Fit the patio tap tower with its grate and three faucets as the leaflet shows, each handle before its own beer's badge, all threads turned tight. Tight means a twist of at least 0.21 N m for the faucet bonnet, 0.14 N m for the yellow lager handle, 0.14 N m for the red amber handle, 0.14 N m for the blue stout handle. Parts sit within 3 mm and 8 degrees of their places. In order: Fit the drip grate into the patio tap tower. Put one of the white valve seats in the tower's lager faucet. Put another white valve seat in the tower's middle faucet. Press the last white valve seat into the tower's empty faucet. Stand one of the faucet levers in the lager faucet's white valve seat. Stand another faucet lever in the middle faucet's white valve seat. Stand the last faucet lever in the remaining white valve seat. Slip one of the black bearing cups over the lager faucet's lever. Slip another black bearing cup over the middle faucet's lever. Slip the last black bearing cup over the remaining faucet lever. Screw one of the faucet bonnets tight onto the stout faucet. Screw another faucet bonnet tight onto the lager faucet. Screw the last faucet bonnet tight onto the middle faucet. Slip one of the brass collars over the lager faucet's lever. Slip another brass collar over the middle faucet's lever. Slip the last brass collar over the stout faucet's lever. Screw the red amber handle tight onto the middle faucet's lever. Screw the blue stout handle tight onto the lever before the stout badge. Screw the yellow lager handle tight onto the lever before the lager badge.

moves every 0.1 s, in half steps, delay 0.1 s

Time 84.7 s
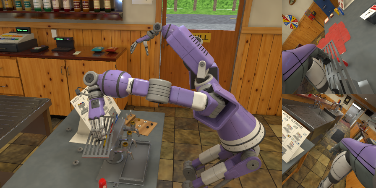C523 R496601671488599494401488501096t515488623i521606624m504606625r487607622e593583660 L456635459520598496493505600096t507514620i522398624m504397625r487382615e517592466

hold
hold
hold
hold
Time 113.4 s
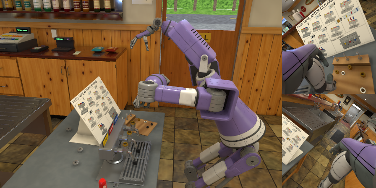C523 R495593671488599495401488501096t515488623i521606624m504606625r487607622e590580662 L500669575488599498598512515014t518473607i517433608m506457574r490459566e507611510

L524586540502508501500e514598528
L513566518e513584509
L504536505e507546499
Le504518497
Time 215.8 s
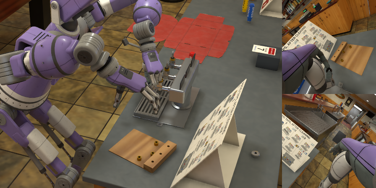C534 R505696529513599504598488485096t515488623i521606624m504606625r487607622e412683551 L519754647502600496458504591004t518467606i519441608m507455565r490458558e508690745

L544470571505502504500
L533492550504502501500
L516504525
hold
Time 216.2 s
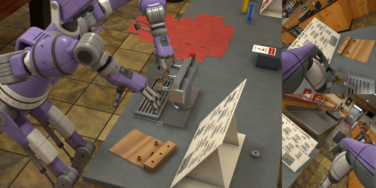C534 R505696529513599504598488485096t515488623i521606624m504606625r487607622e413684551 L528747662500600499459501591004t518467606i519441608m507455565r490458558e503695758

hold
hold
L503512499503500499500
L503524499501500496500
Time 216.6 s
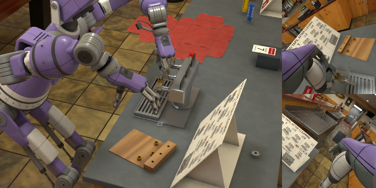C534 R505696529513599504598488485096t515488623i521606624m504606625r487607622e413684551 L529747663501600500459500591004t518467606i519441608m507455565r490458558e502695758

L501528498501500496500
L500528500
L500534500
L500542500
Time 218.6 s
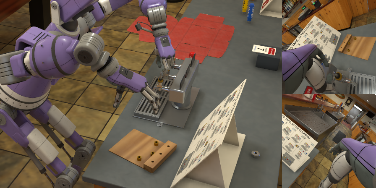C534 R505696529513599504598488485096t515488623i521606624m504606625r487607622e412683551 L529747663503600501459500591013t518473607i518435608m507456567r490458559e503695758

L500464500m500500504r500501504e501498498
Lm500501503r500501503e500500500
hold
Lr500500501
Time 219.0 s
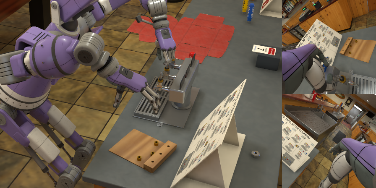C534 R505696529513599504598488485096t515488623i521606624m504606625r487607622e412683551 L529739663502600501460500591013t518473607i518433608m507456574r490460565e502694758

hold
B500502498
B500506493
B499511488
B499516483
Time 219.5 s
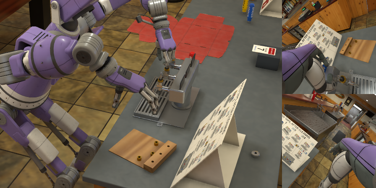C534 R504696528513599504598488484096t515488623i521606624m504606625r487607622e412683552 L529739663502600501461500592013t518473607i518433608m507457574r490460566e503694758

B499520478
B500524474
B500528469
B499531466
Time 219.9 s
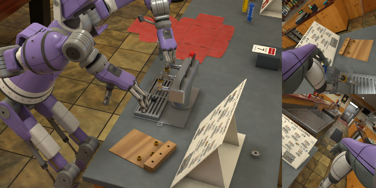C534 R496696531513599503597488478096t515488623i521606624m504606625r487607622e406683559 L531739663503600501467500594013t518473607i518433608m507457574r490460566e510694760

B499534463
B499536461
B500538458
B500539457
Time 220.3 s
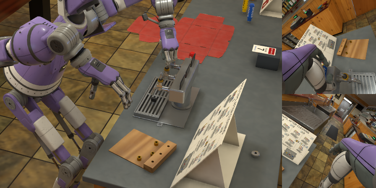C534 R484696536514599501594487468096t515488623i521606624m504606625r487607622e398683573 L533739664503600501477500597013t518473607i518433608m507457574r490460566e522694762

B500540456
B499541455
B499540456
B500539457
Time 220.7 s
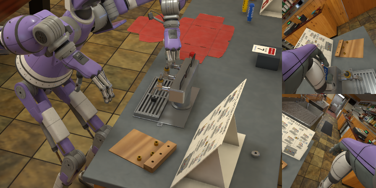C534 R472696544514599500589487456096t515488623i521606624m504606625r487607622e391683591 L535739665503600500489500599013t518473607i518433608m507457574r490460566e537694763

B500537459
B500536460
B499533463
B499530467
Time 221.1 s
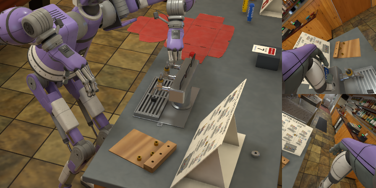C534 R460696552514599498583487446096t515488623i521606624m504606625r487607622e385684609 L538739665503600500501500600013t518473607i518433608m507457574r490460566e551694762

B499526472
B499523475
B500519479
B500515484
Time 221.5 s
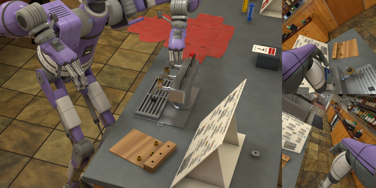C534 R453696559513599497579488440096t515488623i521606624m504606625r487607622e383684622 L539739665503600500509500600013t518473607i518433608m507457574r490460566e561694761

B500510489
B499505494
hold
hold
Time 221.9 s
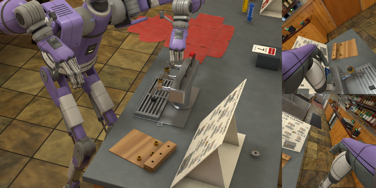C534 R451696561513599497577488438096t515488623i521606624m504606625r487607622e382683627 L540739665502600500512500599013t518473607i518433608m507457574r490460566e565694760

hold
hold
hold
hold
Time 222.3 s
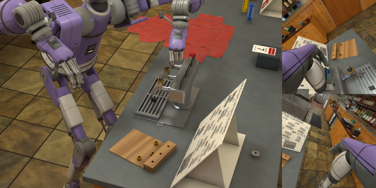C534 R451696561513599497577488438096t515488623i521606624m504606625r487607622e382683627 L540739664503600500512500599013t518473607i518433608m507457574r490460566e565694760

hold
Lt500501501i500499502m499500501
Lt500507510i499490512m499498514
Lt501522517i501475517m498486535
Lt500532515i505467512m499456547
Lt500530506i506477504m501447534
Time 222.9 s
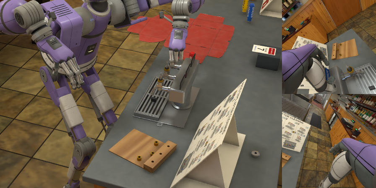C534 R451696561513599497577488438096t515488623i521606624m504606625r487607622e382683627 L540739664503600500512500599029t518481617i517420621m505455591r490460566e565694760

Lt497517500i505491500m502453514
Lt497508498i503495499m502475502
hold
Lt499499500i501500500m500500499
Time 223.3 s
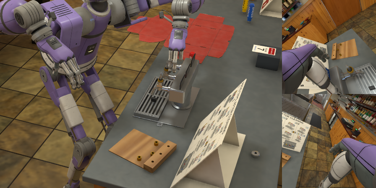C534 R451696561513599497577488438096t515488623i521606624m504606625r487607622e382683627 L540739664503600500512500599096t516511623i523397625m506397626r490460566e565694760

L504486499t499493501i500509501m500508500
L513466498t500487501i500511501m500511500
L545464493t500486501i500512500m500512500e504512499
L587482489500498500500t500488500i500511500m500512500
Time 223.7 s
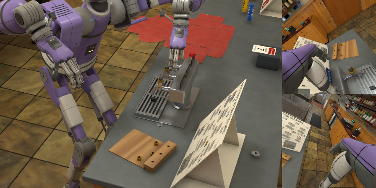C534 R451696561513599497577488438096t515488623i521606624m504606625r487607622e382683627 L541736664503600499512500599087t515505624i524403626m507402625r490460566e565693760

L618498486501496503500t500488500i500511500m500512500
L630500483501496503500t500489500i500511500m500512500
L628500483500496500500t500495500i500501500m500501500
L627500485500496500500t500492500i500502500m500502500r500500497
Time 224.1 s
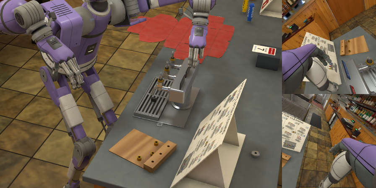C534 R451696561513599497577488438096t515488623i521606624m504606625r487607622e382683627 L562733662501600500510500600057t515489625i524418626m507417625r490460566e566698758

L627500485500496500500t500498500i500503500m500503500r500500501e502508460
L629502485500496500500i500503500m500503500r500500501e499500444
L612522485500496500500t500495499i499505499m500506499r500500498
L581554489t500501500i500501500m500501500r500500501
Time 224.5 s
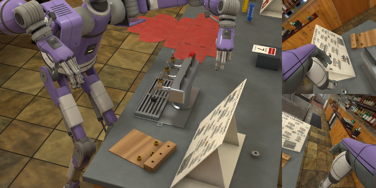C534 R451696561513599496577488438096t515488623i521606624m504606625r487607622e382683627 L588733658500600500507500600049t515484625i524421626m506420625r490460566e567700749

L547588494t500501500r500500501
L520614499
L504626499e506550513
L500630500
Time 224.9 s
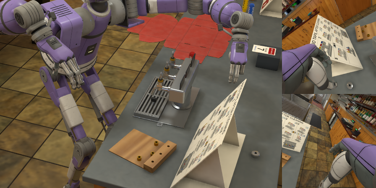C534 R451696561513599497577488438096t515488623i521606624m504606625r487607622e382684627 L600749657499600500507500600048t515484624i524422626m507422625r490460566e568708744

L500626500
L499622502
L500600500
L500580500e500534494
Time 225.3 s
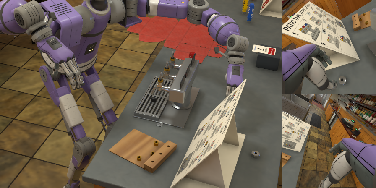C534 R451697561513599497577488438096t515488623i521606624m504606625r487607622e382683627 L600775657500600500506500600048t515484624i524422626m507422625r490460566e568719745

L500554500e499518496
L500526500
hold
hold
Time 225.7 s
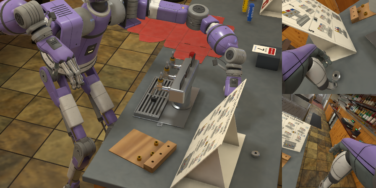C534 R451696561513599496577487438096t515488623i521606624m504606625r487607622e382683627 L600787657500600500506500600048t515484624i524422626m507422625r490460566e568724743

L500502500
L501516498
L502532494
L502542494
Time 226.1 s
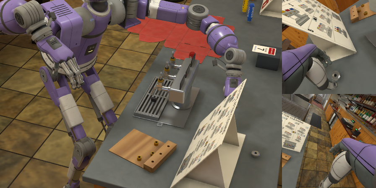C534 R451696561513599497577488438096t515488623i521606624m504606625r487607622e382683627 L600788657500600500506500600048t515484624i524422626m507422625r490460566e568725743

L499544496
L499538497
L500526500
L500514500
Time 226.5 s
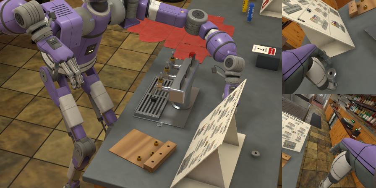C534 R451696561513599497577488438096t515488623i521606624m504606625r487607622e382683627 L600796656500600500506500600048t515484624i524422626m507422625r490460566e567730741

hold
L500502500
hold
Lt500497500i500503500m500503500
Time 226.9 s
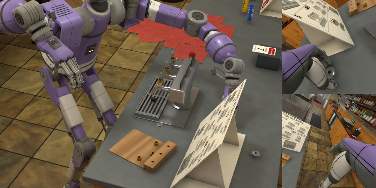C534 R451696561513599497577488438096t515488623i521606624m504606625r487607622e382683627 L600798656500600500506500600048t515484624i524422626m507422625r490460566e567731740

Lt500495500i500506500m500505500
Lm500505500
Lt500496500i500506500m500505500
Lt500496500i500506500m500505500
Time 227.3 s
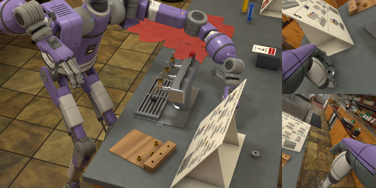C534 R451696561513599497577488438096t515488623i521606624m504606625r487607622e382683627 L600798656500600500506500600039t515480624i524427626m506426625r490460566e567731740

Lt500496500i500506500m500505500
Lt500496500i500506500m500505500
Lt500496500i500506500m500505500
Lt500499500i500507500m500505500
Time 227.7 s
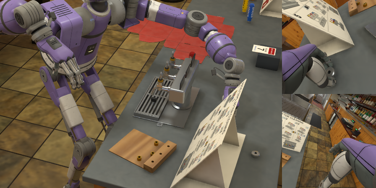C534 R451696561513599497577488438096t515488623i521606624m504606625r487607622e382683627 L600798656500600500506500600029t515476624i524433626m506432626r490460566e567731740

Lt500496499i499503499m500502499
L500500500t501488497i499505498m500504498r500500498
Lt502479495i498507497m499507497r500500497
L500498500t502478494i499510497m499508497r500500497
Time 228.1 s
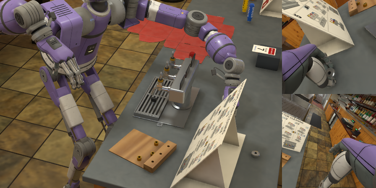C534 R451696561513599497577488438096t515488623i521606624m504606625r487607622e382683627 L600798656500600500506500600027t515477625i524436626m507434625r490460566e567731740

L500490500i498511496m499510496r500500497
L500480500m500510496r500500497
L500472500i498511497r500500497
L500468500r500500497
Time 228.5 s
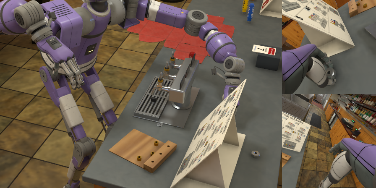C534 R451696561513599497577488438096t515488623i521606624m504606625r487607622e382683627 L600796656500600500506500600024t515474624i524436625m506434625r490460562e567730741

L500478500
Lt501480494r500499497
hold
hold
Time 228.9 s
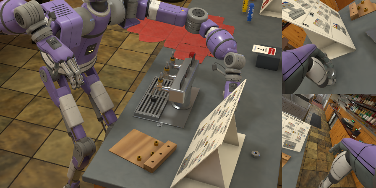C534 R451696561513599497577488438096t515488623i521606624m504606625r487607622e382683627 L600792656500600500506500600024t515474624i524436626m506434625r490459558e568728742

L500474500r500499499
L500444500e503466510
L503410499e505450510
L500394500e503444510
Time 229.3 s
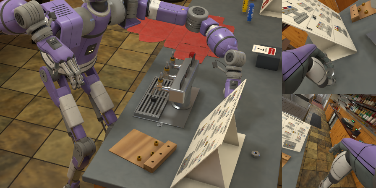C534 R451696561513599497577488438096t515488623i521606624m504606625r487607622e382683627 L600787656500600500506500600024t515474624i524437626m506434625r490458556e568725742

L500382500
L500374500
L498376499
L498376499500498500500
